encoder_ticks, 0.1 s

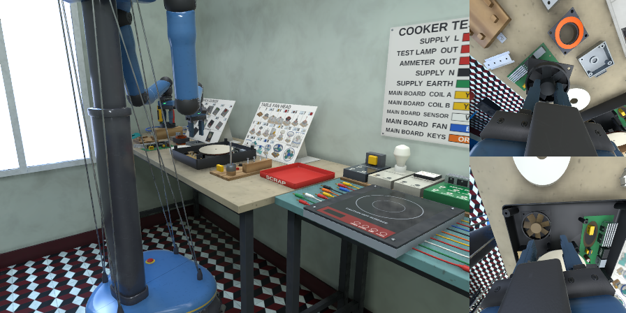R joints -43 1 104 2 -101 -41, 349 41 131, 2 6 -100, 100 -10 1, 50. L joints 27 9 98 0 -109 1, 440 398 157, -2 -1 -100, 46 -89 -1, 31. Torso joints 789. Base. Camera -731 -1199 412, 72 65 -24, 67 -74 -2
1564,2057,3228,2068,895,1576,50,2352,2153,3164,2045,810,2056,31,789,0,0,2048

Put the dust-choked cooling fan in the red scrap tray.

1556,2054,3225,2066,899,1595,50,2352,2153,3166,2044,809,2056,20,789,0,0,2048
